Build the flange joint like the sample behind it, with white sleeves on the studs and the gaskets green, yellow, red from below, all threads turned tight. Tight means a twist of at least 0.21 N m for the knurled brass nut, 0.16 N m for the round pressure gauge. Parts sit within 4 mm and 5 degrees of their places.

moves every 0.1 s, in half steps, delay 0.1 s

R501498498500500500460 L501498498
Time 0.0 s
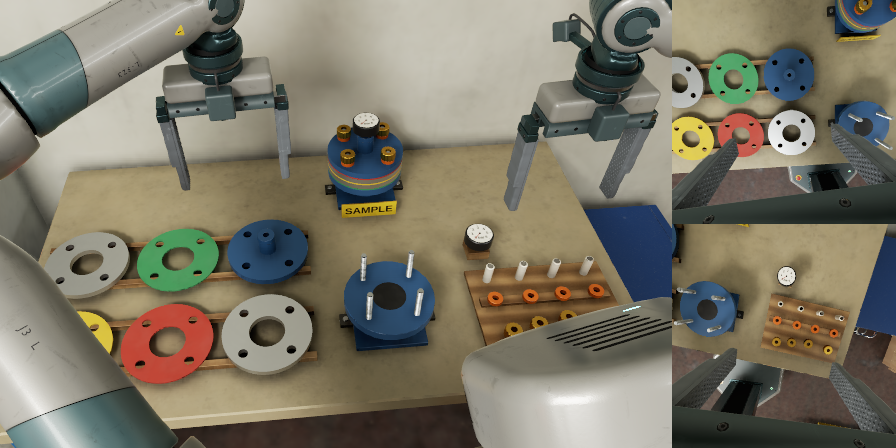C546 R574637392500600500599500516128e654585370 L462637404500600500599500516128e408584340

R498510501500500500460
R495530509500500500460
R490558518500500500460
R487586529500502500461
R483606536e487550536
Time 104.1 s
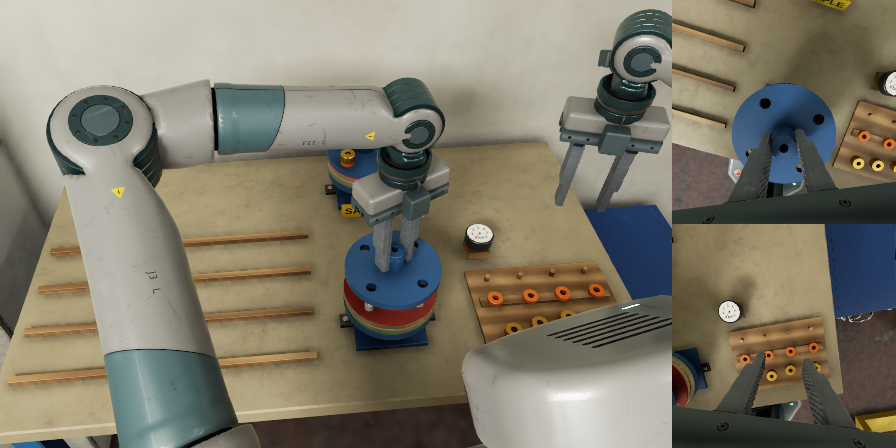C546 R593658411500600500597500476051e666600368 L520669392500600500587500550032e439592366

hold
hold
L497486497
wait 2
L497490497
L497494497
L495498496
L497502497e499508504
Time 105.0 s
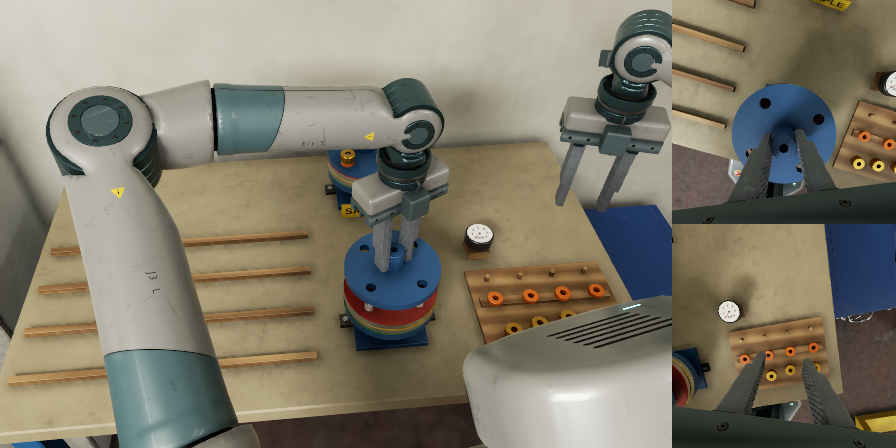C546 R593658411500600500597500476051e666600368 L519670393500600500587500550032e439592366

L497502497e499508504
L499502498e501506504
L499502498e501504502
L499502496e501506502
L499504496e501506502
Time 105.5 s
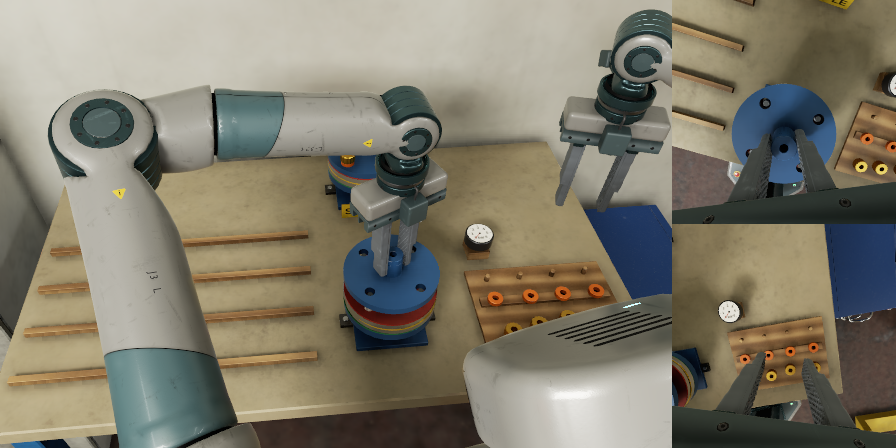C546 R593658411500600500597500476051e666600368 L519673393500600500586500550032e439594366

L497502495e501510504
L497502495e501508504
L497502495e501510504
L499502498e501506502
L499502498e501506502
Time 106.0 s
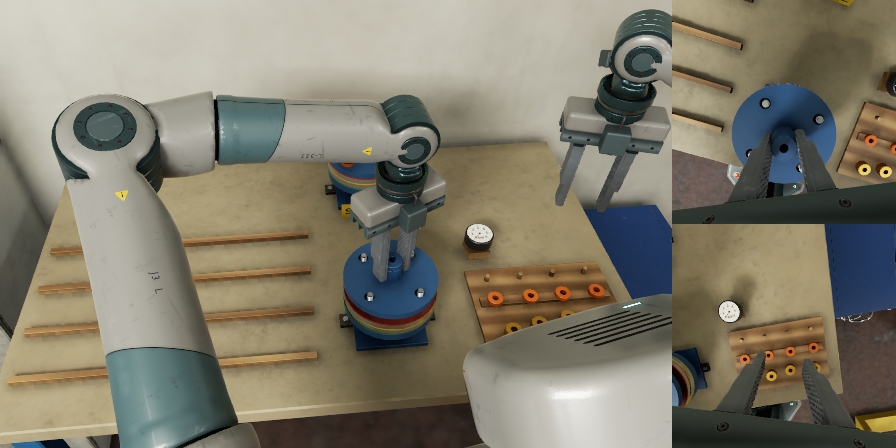C546 R593658411500600500597500476051e666600368 L519676392500600500587500550032e439596367

L499502498e501506502
L499502496e501506502
L499512496500500500511e501506502
hold
hold
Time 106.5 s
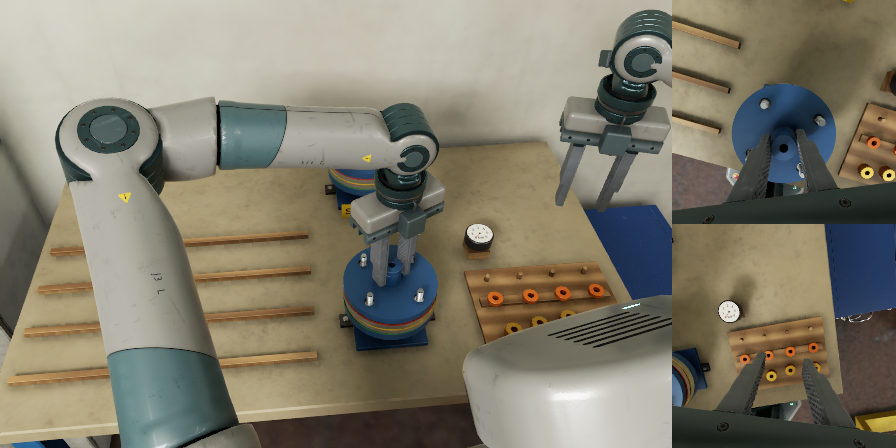C546 R593658411500600500597500476051e666600368 L519678393500600500587500550043e439596367

L497500497500500500500
hold
hold
hold
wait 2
R488514492500494500487 L499474498
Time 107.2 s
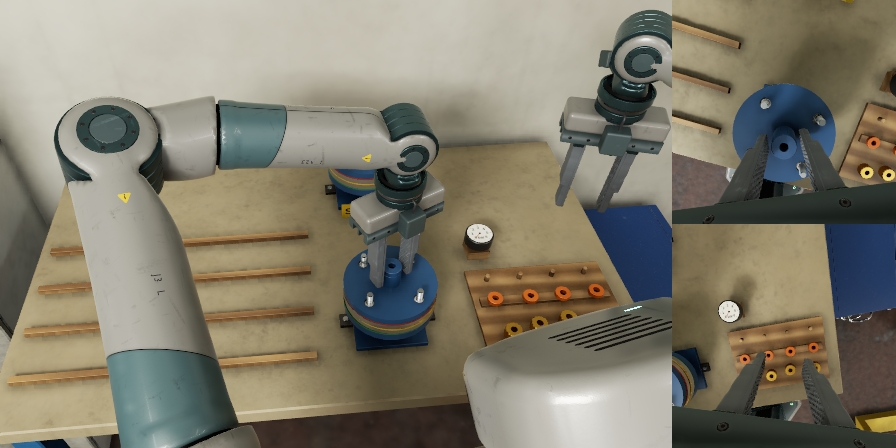C546 R593658411500600500597500476051e666600368 L519678392500600500587500550043e439596367

R473534485500488500500 L496446499
R455562478500480500500 L485410500
R440582471500474500500 L467390498500500500507
R429596466500470500500e462532543 L432398502
R423602464500468500500e456534547 L398420504
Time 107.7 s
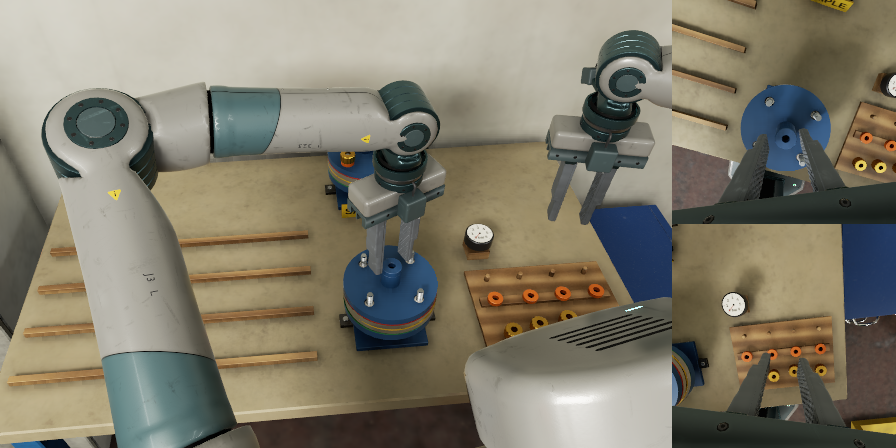C546 R587667408500600500599500486038e662604373 L517666393500600500586500550050e436590363

R421606463500466500500e449534549 L370450508
R419606463500466500500 L355470508
R423608464500468500500 L349484508
R431602466499470502500 L348490510e398526435
R446588473501476502500 L346492509e403526433
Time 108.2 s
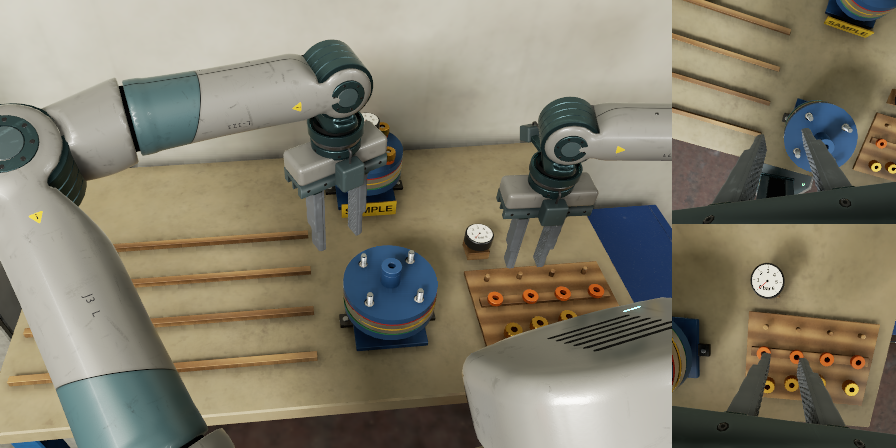C546 R572688402501600500600499508038e652611382 L492657395500600500587500550050e416591351

R463570478501482502500 L346492509e410526431
R479544487 L346492509e418528433
L349492508e424528433
R497508497 L349494508e433528438
L357498509e442528443
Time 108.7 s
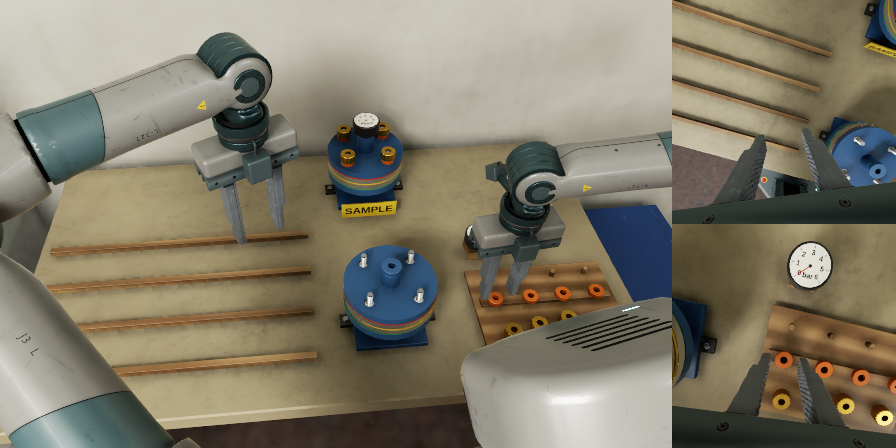C546 R566699399500600500598500518038e648616386 L463656397501600500587499550050e400596338

L381506507
L411514504
L447514503
hold
hold
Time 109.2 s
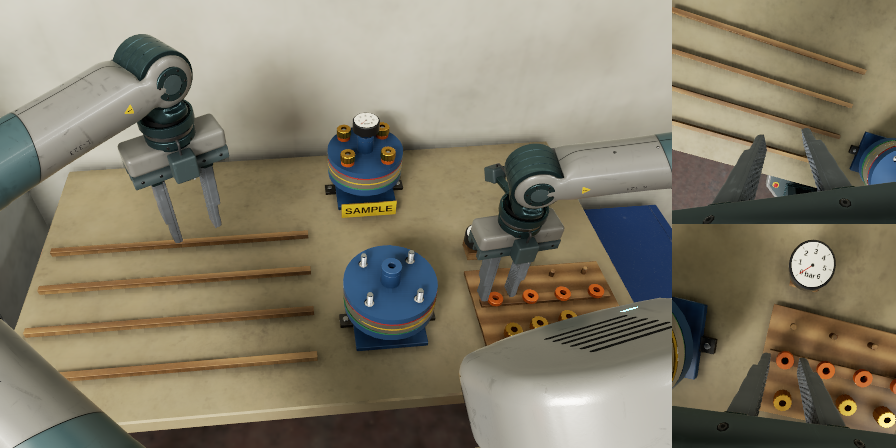C546 R566700399500600500598500518038e649616386 L444658399500600500587500550050e393601331

hold
L501498498500500500500
hold
hold
hold
R502498499
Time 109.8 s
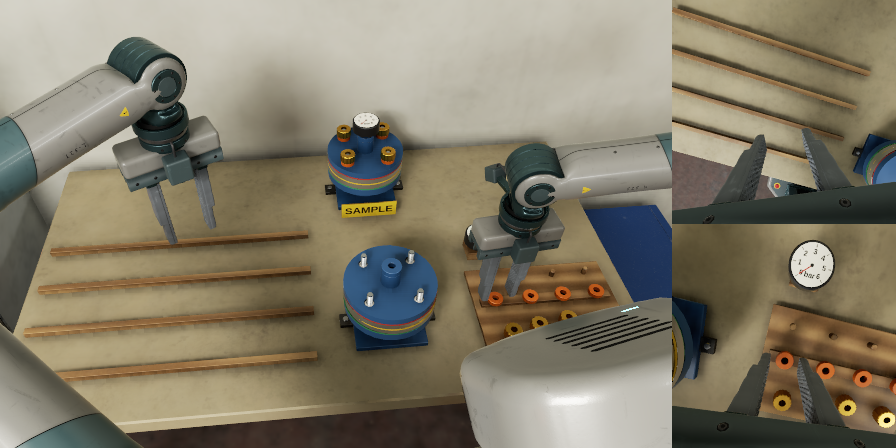C546 R566700399500600500598500518038e649616386 L443658399500600500586500550050e393601331

L504498499
hold
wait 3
R501514498
R502526499
R502530499
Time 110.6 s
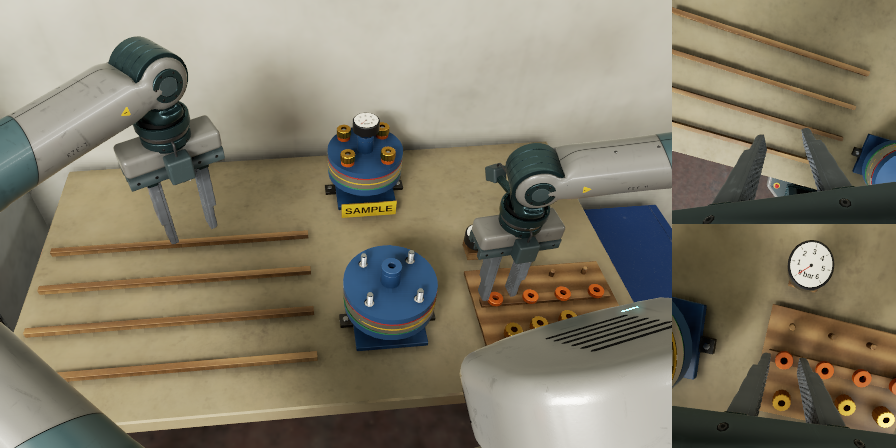C546 R566700399500600500598500518038e649617386 L443658399500600500586500550050e393601331

R502522499
R501512498
hold
hold
R501498498500500500482
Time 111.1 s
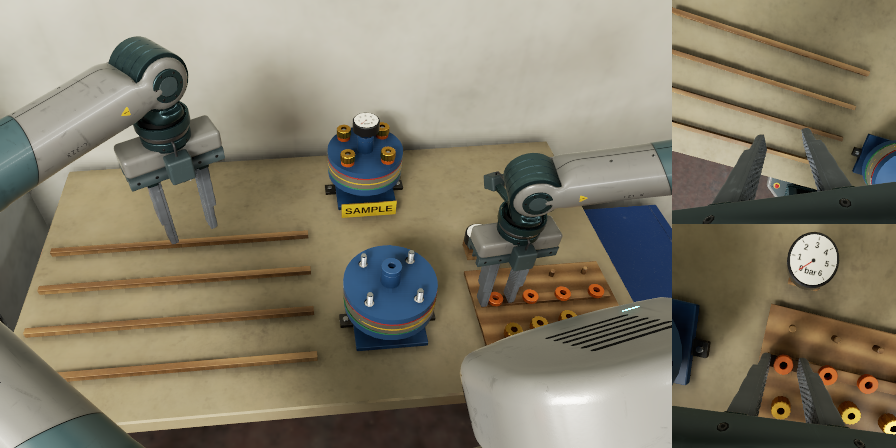C546 R566704399500600500598500517038e649619386 L444658399500600500587500550050e393601331

hold
R501500498
hold
hold
R501500498500500500492
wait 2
R494478498
R484454499
R458424500e463452512
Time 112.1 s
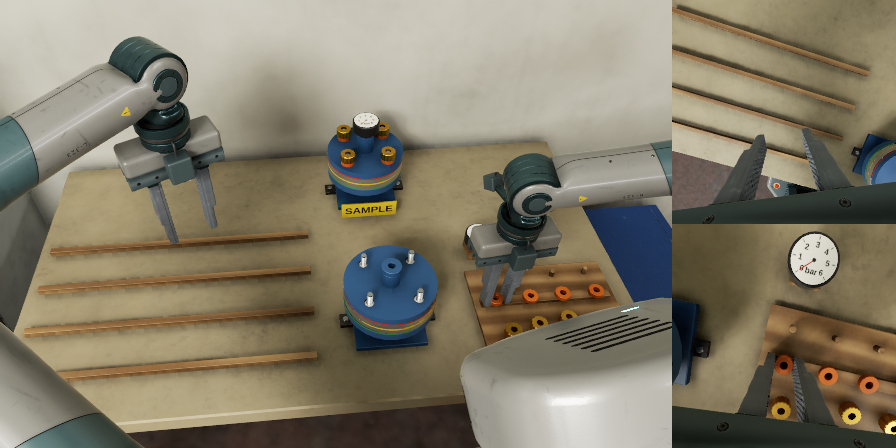C546 R566703399500600500598500517025e648618386 L444658399500600500587500550050e393601331

R437404502
R418392502
R408388501
R401390501
R395396501
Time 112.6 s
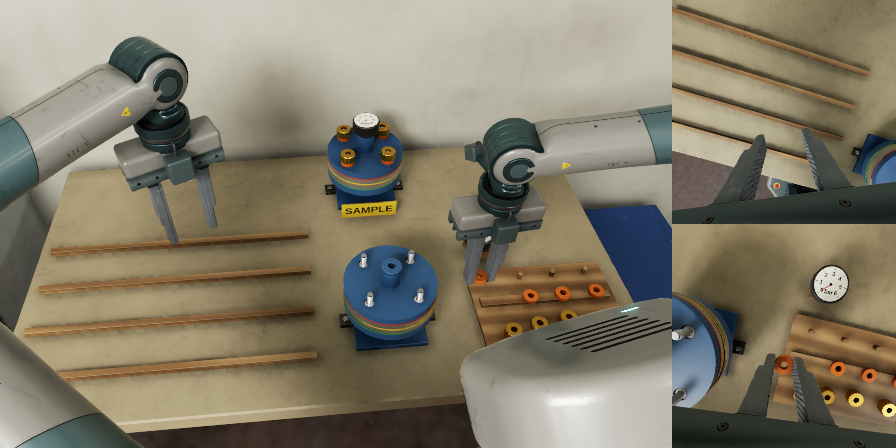C546 R553685400500600500598500517025e635606390 L443658399500600500586500550050e393601331

R387410501e387444520
R376426502e377452519
R365448503e369464518
R359466503e359480517
R359486503e359494515
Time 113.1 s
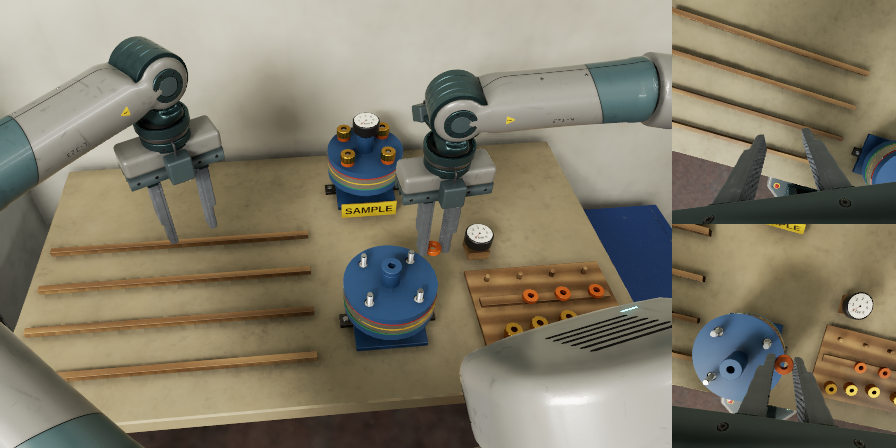C546 R530670401501600500598499517025e612597394 L443658399500600500587500550050e393601331

R369504504e367506511
R401524501
R437536500
R471532499
hold
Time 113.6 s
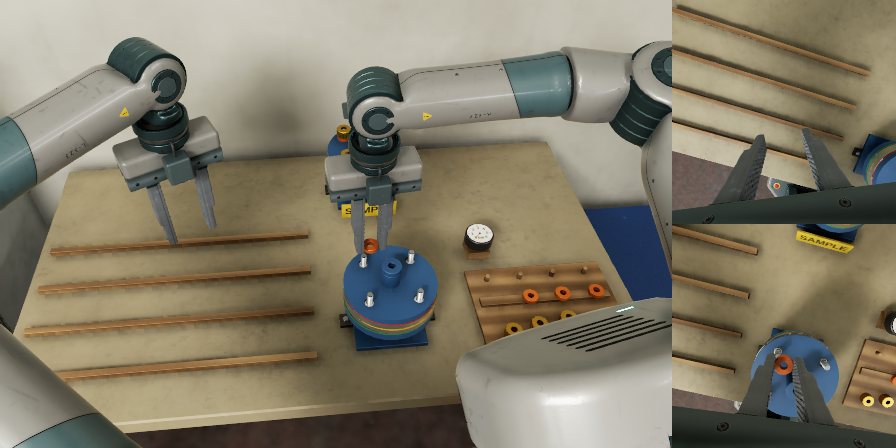C546 R509673402501600500598499518025e594599395 L443658399500600500586500550050e393601331

L503496497
hold
hold
hold
hold
